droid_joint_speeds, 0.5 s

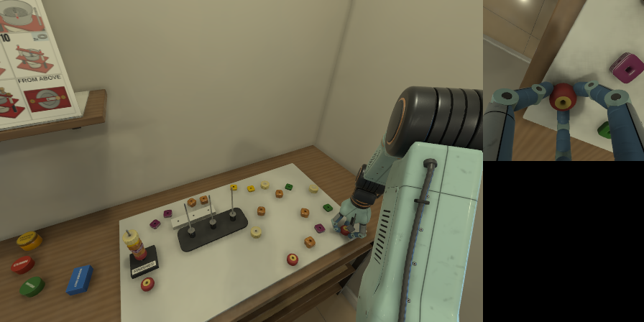R joints 51 33 112 8 32 -58, 280 -364 33, 0 0 -100, 100 1 0, 31, tips 0 -24 146, 20 12 147, -21 12 146. Torso joints 309. Base. Camera 48 172 695, 71 -34 -61, -44 -90 0

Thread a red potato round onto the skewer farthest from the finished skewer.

[-0.31, -0.34, 0.09, -0.07, 0.23, 0.39, 0.88, 0.000, 0.003, -0.001, -0.003, -0.003, -0.002, 0.004, -0.002, -0.002, 0.000, 0.000, 0.000, 0.000]
